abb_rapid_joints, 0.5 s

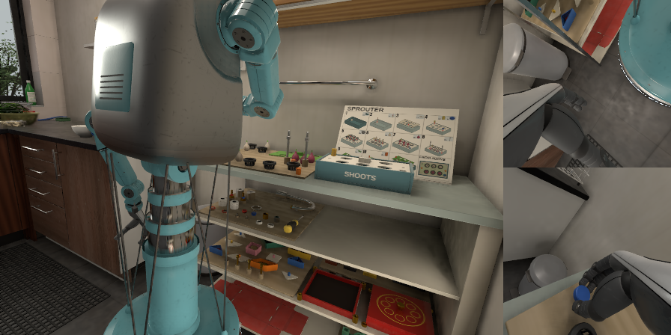R joints 61 -16 -90 74 22 -69 60, 389 225 811, 0 0 -100, 80 60 0, 24, tips 15 28 124, 24 67 125, 6 67 125. L joints -17 27 -38 58 -10 -25 49, 28 340 444, -54 17 -83, -84 -1 54, 96, tips 15 12 123, 21 -106 124, 4 -106 125. Torso joints 293. Base. Camera -438 -659 1007, 76 61 -23, 63 -78 4
T_ROB_R: MoveAbsJ [61.2,-16.2,-90.4,74.3,22.1,-69.0,59.9], vmax, fine, tool0;
T_ROB_R: g_MoveTo 23.8;
T_ROB_R: Set_thumb [15.1,28.2,124.4];
T_ROB_R: Set_index [23.9,67.4,125.2];
T_ROB_R: Set_middle [6.0,66.6,125.1];
T_ROB_L: MoveAbsJ [-16.7,27.3,-37.5,58.4,-10.2,-25.4,49.2], vmax, fine, tool0;
T_ROB_L: g_MoveTo 96.0;
T_ROB_L: Set_thumb [15.2,12.0,123.1];
T_ROB_L: Set_index [21.2,-105.7,124.2];
T_ROB_L: Set_middle [4.1,-106.2,125.3];
Set_torso [293.0];
Set_base [0.0,0.0,0.0];

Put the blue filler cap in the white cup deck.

T_ROB_R: MoveAbsJ [71.4,-4.8,-86.4,95.7,32.1,-79.2,61.1], vmax, fine, tool0;
T_ROB_R: g_MoveTo 8.5;
T_ROB_R: Set_thumb [15.1,38.2,121.4];
T_ROB_R: Set_index [22.9,63.3,124.2];
T_ROB_R: Set_middle [5.9,60.6,123.2];
T_ROB_L: MoveAbsJ [-16.9,27.5,-37.5,58.9,-10.2,-25.7,49.3], vmax, fine, tool0;
Set_torso [292.1];
Set_base [-0.1,-0.2,0.0];
